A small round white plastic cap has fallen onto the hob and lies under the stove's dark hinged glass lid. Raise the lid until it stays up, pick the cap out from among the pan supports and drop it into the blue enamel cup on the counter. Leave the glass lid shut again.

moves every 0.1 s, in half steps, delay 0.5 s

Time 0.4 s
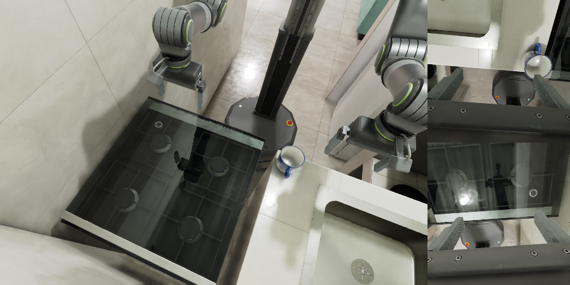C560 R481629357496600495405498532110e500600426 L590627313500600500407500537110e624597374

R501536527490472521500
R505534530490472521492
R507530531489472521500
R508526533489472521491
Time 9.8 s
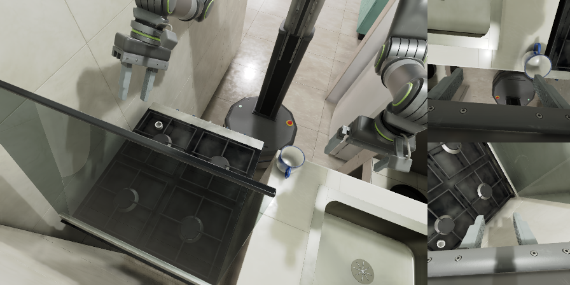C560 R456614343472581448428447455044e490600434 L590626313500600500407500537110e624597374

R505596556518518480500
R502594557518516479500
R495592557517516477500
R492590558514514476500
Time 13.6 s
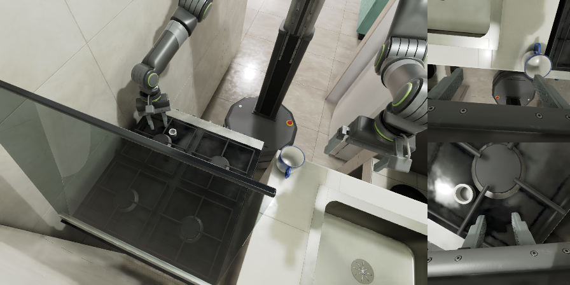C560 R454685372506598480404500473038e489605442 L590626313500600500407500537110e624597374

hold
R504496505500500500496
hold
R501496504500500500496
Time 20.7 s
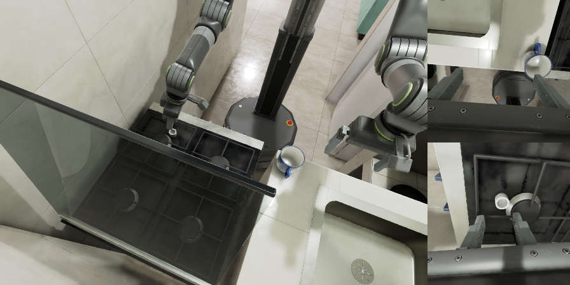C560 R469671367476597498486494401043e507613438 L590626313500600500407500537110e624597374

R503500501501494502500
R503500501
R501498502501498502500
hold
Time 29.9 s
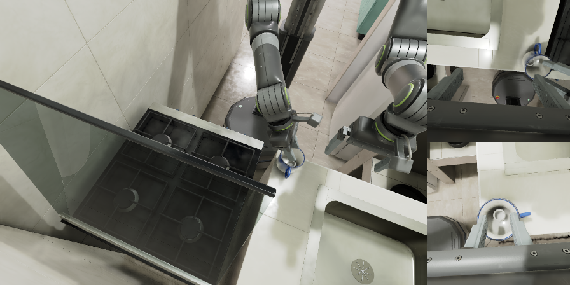C560 R565649330549585479462499407035e538597416 L591627313500600500407500537110e624597374

R420426478480508520500
R418424481480508520504
R417424483481506518500
R417426482481506518503
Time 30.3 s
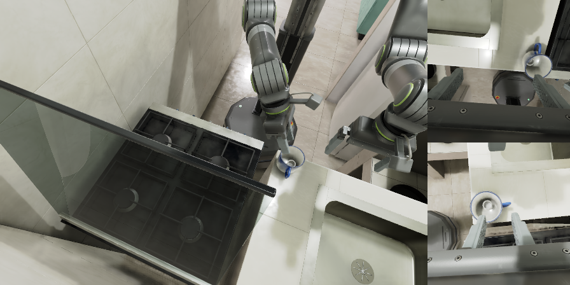C560 R550631326537587467461483410047e534598417 L591627313500600500407500537110e624597374

R417426482481508518500
R417426483481508518504
R415426484482506520500
R416426486483506519504
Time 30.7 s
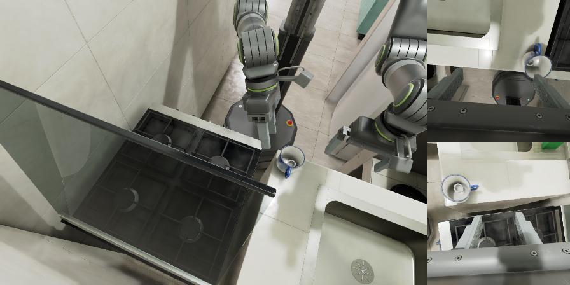C560 R532615321522585452460464416055e527597415 L591626313500600500407500537110e624597374

R417424488483508517500
R416424490481508518500
R416424492480508520500
R416422492480508520500
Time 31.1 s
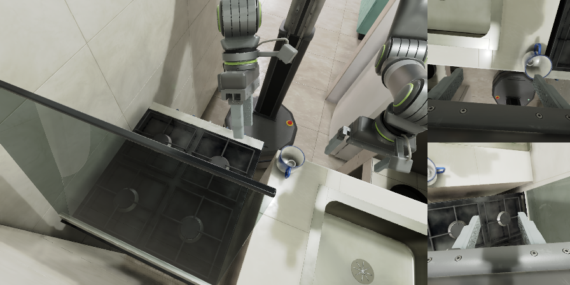C560 R515601317509581441461449423058e518592413 L591627313500600500407500537110e624597374

R416422492480510520500
R416422490480510520500
R414426487478510521500
R411434479477510523500
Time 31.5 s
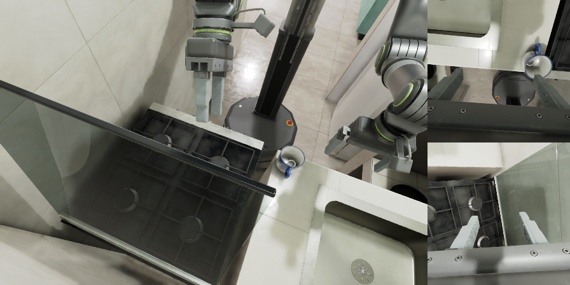C560 R497584314495572431466433434062e508586412 L591627313500600500407500537110e624597374

R412446468477510525500
R418460462480510522500
R436480459487506516500
R460500459493502509500
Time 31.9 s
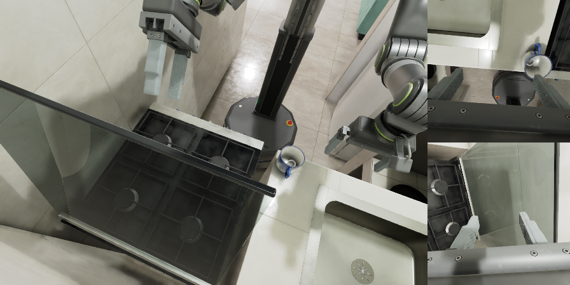C560 R477567311479558421473419448062e498579412 L591626313500600500407500537110e624597374

R475512462
R484516463498502501500
R490518467
R493516475
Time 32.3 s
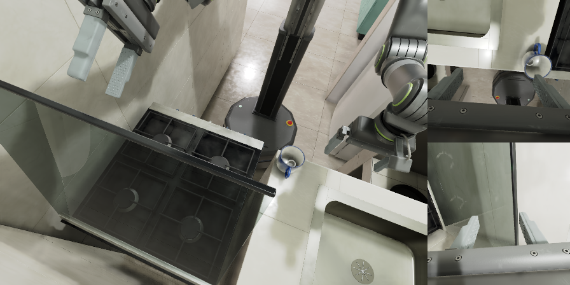C560 R460559302466542416483409461062e494571411 L590626313500600500407500537110e624597374

R497510486
R501504497
hold
hold
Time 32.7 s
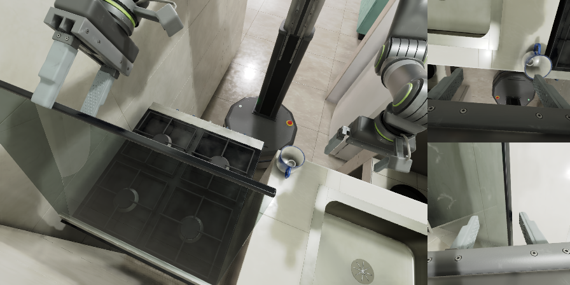C560 R454562292465540416485409463062e495562407 L590626313500600500407500537110e624597374

hold
hold
hold
hold
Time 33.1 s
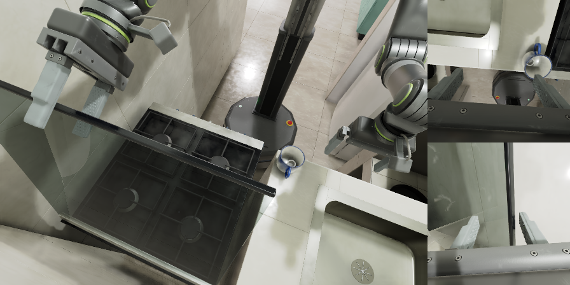C560 R453563290465540416485409463062e496557405 L590626313500600500407500537110e624597374

R505498509
R507500508
hold
R505496509
hold
R503498508
R503498508500500500495
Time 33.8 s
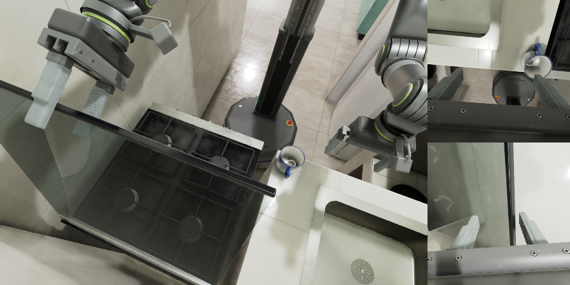C560 R454564290465541416484409463062e496558405 L590626313500600500407500537110e624597374

R505500513
R509504524502498499485
R514510539506498498500
R520516554508500497478
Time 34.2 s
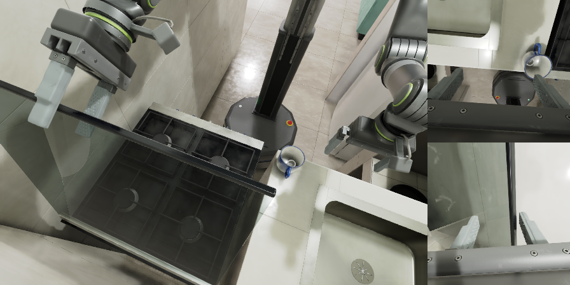C560 R454564290465541416484409463062e496558405 L590626313500600500407500537110e624597374

R531530578511500496500
R536548591512498493493
R536552593511498494500
R536560591509500497497
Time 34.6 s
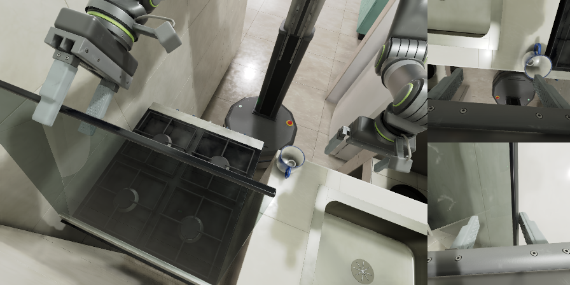C560 R456564294466542416484409461056e495565408 L590627313500600500407500537110e624597374

R536564591
R535568589503498497500
R533570586
R532572582
